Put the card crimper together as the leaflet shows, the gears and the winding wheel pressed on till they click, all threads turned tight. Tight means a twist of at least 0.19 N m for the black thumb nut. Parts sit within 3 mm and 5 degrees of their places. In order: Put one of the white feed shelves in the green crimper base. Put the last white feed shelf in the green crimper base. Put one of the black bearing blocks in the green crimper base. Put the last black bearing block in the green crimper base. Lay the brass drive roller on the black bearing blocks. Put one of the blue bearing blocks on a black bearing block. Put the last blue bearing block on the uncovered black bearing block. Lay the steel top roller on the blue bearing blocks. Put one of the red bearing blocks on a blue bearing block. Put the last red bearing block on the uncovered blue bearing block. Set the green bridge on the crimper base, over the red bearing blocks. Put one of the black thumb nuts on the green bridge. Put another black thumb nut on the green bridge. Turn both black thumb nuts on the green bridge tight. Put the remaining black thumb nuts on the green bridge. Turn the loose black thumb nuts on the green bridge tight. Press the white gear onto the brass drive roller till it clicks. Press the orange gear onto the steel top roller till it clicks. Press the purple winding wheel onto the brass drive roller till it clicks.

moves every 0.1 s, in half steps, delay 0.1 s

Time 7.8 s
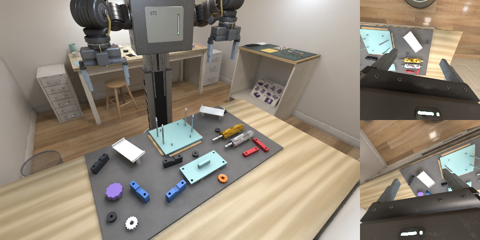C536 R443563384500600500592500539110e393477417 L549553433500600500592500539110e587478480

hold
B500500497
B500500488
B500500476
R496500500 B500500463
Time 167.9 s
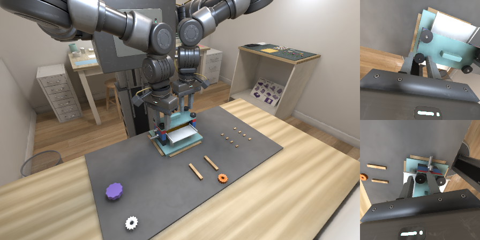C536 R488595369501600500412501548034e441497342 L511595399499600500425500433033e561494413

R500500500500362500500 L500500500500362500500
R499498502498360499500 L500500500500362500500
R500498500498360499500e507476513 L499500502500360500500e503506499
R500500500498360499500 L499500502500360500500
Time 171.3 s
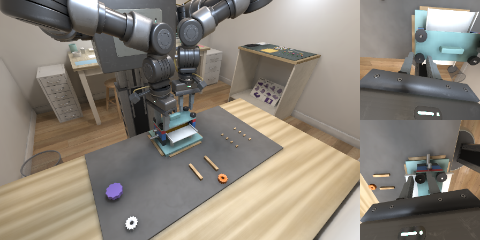C536 R488595369500600500425500566033e441498342 L511595399500600500413500451033e561493413

R502500501500360500500e504478509 L500500500501360498500e503506499
R500500500500360500500 L500498500500360500500
R500500500500360500500 L500500500500362500500
R500498500498362499500e505476512 L500500500500362500500e504504500
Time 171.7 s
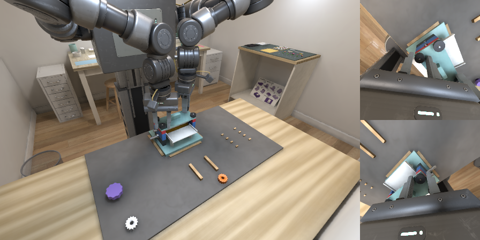C536 R488595369500600500404500471033e442494344 L511595399500600500495500400033e562495413

R500498500498362499500 L500500500500362500500
R499500502500362500500 L500500500500360500500
R499500502500360500500e507478513 L499500502500360500500e503506499
R500500500500376500467 L499500502500376500467
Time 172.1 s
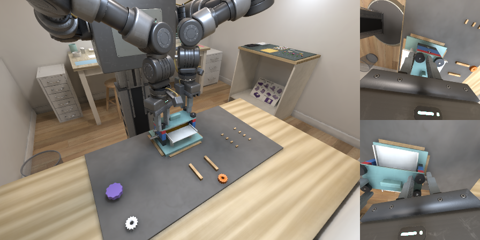C536 R488595369500600500452500412033e443490346 L511595399500600500566500425033e562496413

R500498500500458500500 L500500500500460500500
R500500500500556500500 L500500500502556501500
R498500499500620500500e494518490 L498500499502620501500e496492500
R498500499500638500500 L498500499500636500500
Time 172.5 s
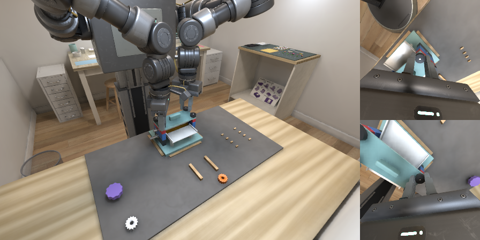C536 R488595370500600500474500404023e443490346 L511595399500600501582501443023e562496413

R500500500500638500500 L498500499499638502500
R500500500500640500500e493520487 L498500499499640502500e497492501
R500500500501638498500 L498500499499638502500
R500500500501638498500 L500498500500638500500
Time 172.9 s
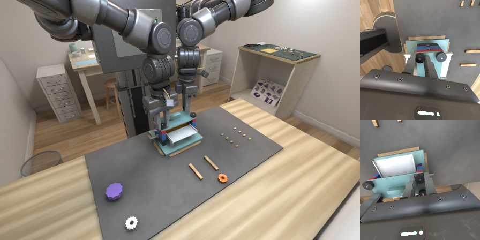C536 R488595369500600500408500460023e442494344 L511595399500600501507501400023e561494413

R500500500501640498500e494520490 L500498500500640500500
R502500501501640498500 L501498498499640502500
R502500501501640498500 L501498498499640502500e495488502
R502500501501640498500 L499498497499640502500
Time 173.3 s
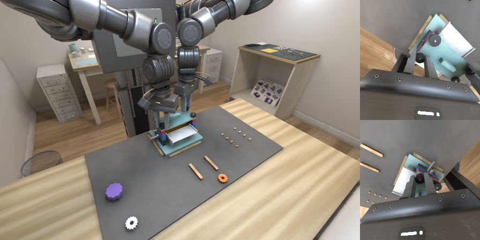C536 R488595369500600500412500547023e441498342 L511595399500600501426500433023e561494413

R502500501501638498500e495520493 L499498497497638501500
R502500501501622498511 L499498497497622501510
R503500499501540498500 L499498497499540502500
R503500499501446498500 L499498497500446500500
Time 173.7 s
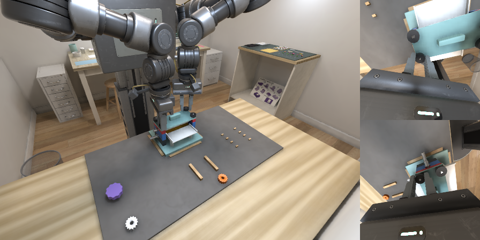C536 R488595370500600500468500595023e441500341 L511595399500600501400500502023e560492413

R500500500500380500500e504480506 L500500500500380500500e502504501
R499500502498362499500 L499500502498362499500
R500498500498360499500 L499500502498360499500
R500500500500362500500e504476509 L499500502500362500500e504506500
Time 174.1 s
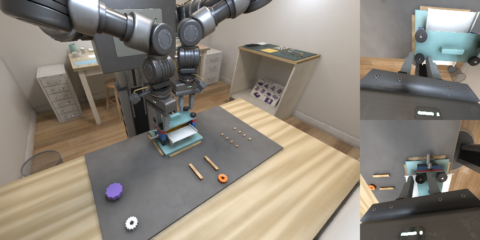C536 R488595369500600500418500557034e441498342 L511595399500600500419500442033e561493413

R500500500500360500500 L500500500500362500500
R500500500500360500500 L501500498500360500500
R499500502500362500500 L500500500500362500500
R500498500498362499500e507476513 L500500500500362500500e502504501
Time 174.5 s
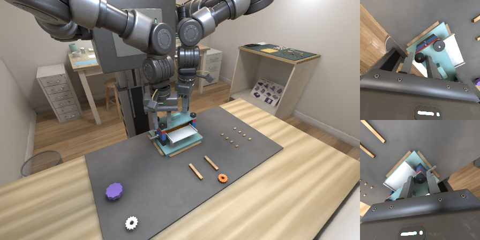C536 R488596369500600500402500482034e442494344 L511595399500600500484500401033e561495413

R500498500498362499500 L499500502501362498500
R500498500500362500500 L499500502501362498500
R499500502500362500500e507478513 L499500502500360500500e504506500
R498500499500378500466 L500500500500376500467
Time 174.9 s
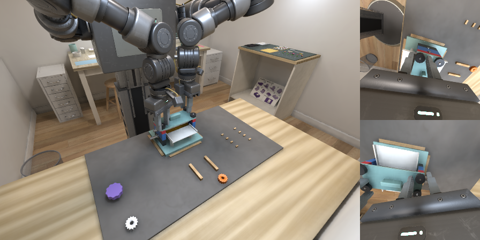C536 R488595370501600500452500412034e443490346 L511595399500600500567500425033e561496412

R498500499500460500500 L500500500500460500500
R500500500500554500500 L500500500500556500500
R498500499500620500500e494518490 L498498499499620502500e499492502
R498500499500638500500 L498498499502638501500
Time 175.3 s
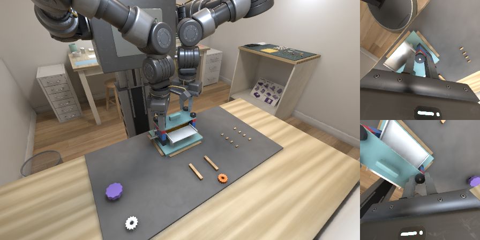C536 R488595370501600500484500401024e444489346 L511595399500600500588500452025e562496413

R500500500500640500500 L498498499502640501500
R500500500500638500500e494520490 L498498499502638501500e498492499
R500500500500640500500 L498498499499638502500
R500500500500640500500 L498498499501640503500e495490502
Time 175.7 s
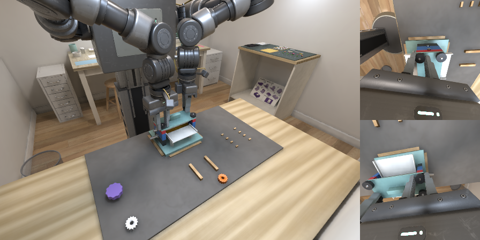C536 R488595369500600500414500450024e442493344 L511595399500600500518500402024e561495413

R500500500501640498500 L498498499501640503500
R502500501501638498500e492518489 L498498499499640502500
R502500501501640498500 L498498499500640500500
R502500501501640498500 L498498499499640502500e497492501
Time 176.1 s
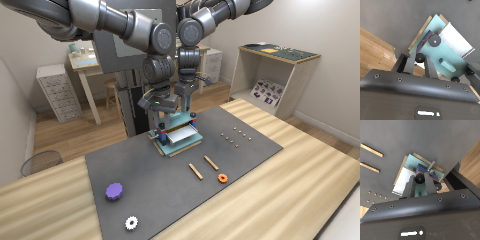C536 R488595369500600500411500547024e441498342 L511595399500600501426500433024e561494413

R502500501501640498500 L498498499499640502500
R502498501501632498500 L498498499499632502500
R503498499501590498500e496510496 L498498499499590502500
hold
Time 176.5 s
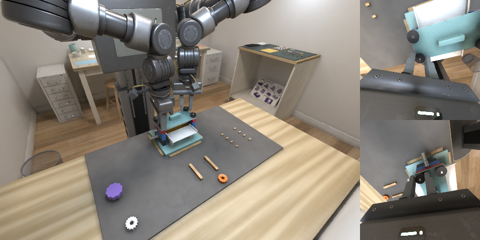C536 R488595370500600500470500595024e441501341 L511595399500600500400500504024e560493412

R503498499
hold
hold
R503498499501450498510 L498498499499450502510e501496503
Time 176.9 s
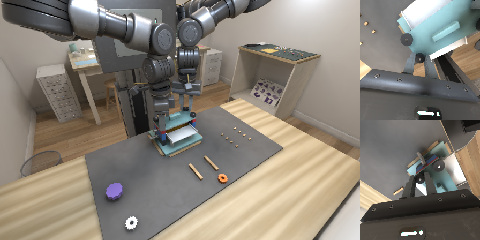C536 R488595370500600500488500599024e441501341 L511595399500600500402500522024e560493412

R503498499501400498509 L498498499500400500509
R503498499501364498500 L498498499500366500500
R500500500500362500500e506476510 L500500500500362500500
R500500500498362499500 L502500501500362500500e504504502
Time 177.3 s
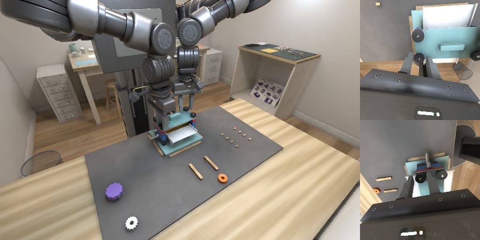C536 R488595369500600500425500566033e441499342 L510595399500600501412500452033e560493413

R499500502498360499500 L502500501500360500500
R499500502500360500500 L502500501500362500500
R499500502500362500500 L499500502500362500500
R500500500500360500500e506478510 L500500500500360500500e502504501
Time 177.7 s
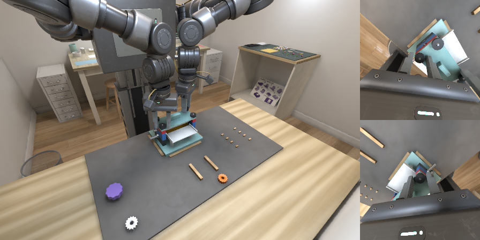C536 R488595370500600500400500494033e442495343 L511595399500600500472500404033e561494413

R501500498500360500500 L500500500500360500500
R500498500498362499500 L500500500501360498500
R500498500498362499500e505476512 L499500502501360498500
R500498500500362500500 L499500502501362498500
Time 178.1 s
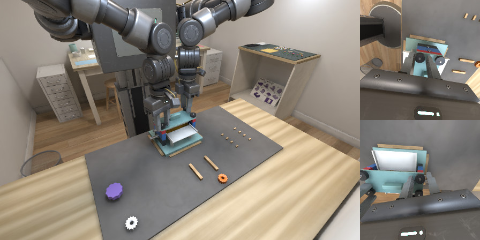C536 R488595370501600500452500412033e443490346 L511595399500600500567500426033e562496413

R500500500499378502467 L498500499500378500467e500500500
R500500500500460500500 L500498500500460500500
R499500502500554500500 L500498500500554500500
R498500499500620500500e494516490 L499498502499620502500
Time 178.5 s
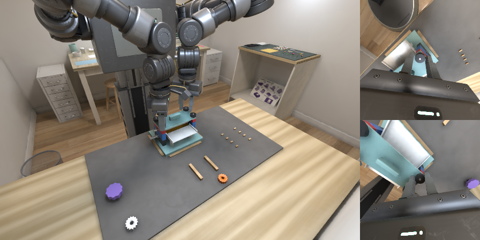C536 R489595370500600500493500400025e444488347 L511595399500600500592500460025e562496413

R498500499500638500500 L498500499499638502500
R498500499501640498500 L500500500500640500500
R500500500501640498500e491522487 L500500500500640500500e494492499
R500500500501640498500 L500500500500640500500
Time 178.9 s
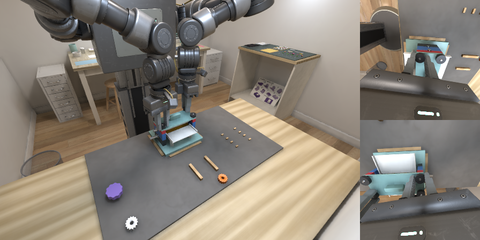C536 R488595369500600500413500450024e443493344 L511595399500600500518500402024e562495413

R499500502501638498500 L500500500500638500500
R499500502501638498500e492520489 L500500500500638500500e496492500
R502500501501638498500 L498500499500640500500
R502500501501640498500 L498500499500640500500
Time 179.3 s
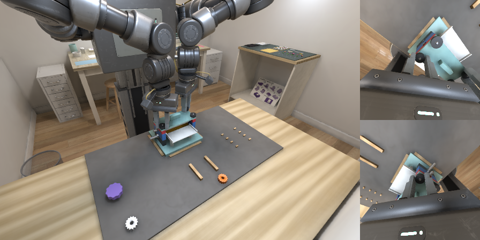C536 R488595369500600499407500536024e442497343 L511595399500600500435500424024e561494413

R502500501501640498500 L498500499500640500500e494490499
R502500501501640498500e495518493 L499500497500640500500
R502500501501624498510 L499500497500624500510
R503500499501540498509 L498498499500540500509
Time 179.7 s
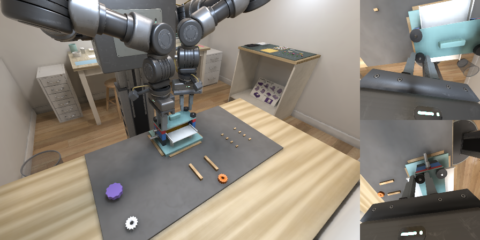C536 R488595370500600500468500595028e441500341 L511595399500600500400500502028e560492413

R503500499499446497500 L500500500500446500500
R500500500499382497500 L500500500500382500500e504506500
R499498502498362499500 L500500500500362500500
R500498500500360500500e506474510 L500498500500360500500
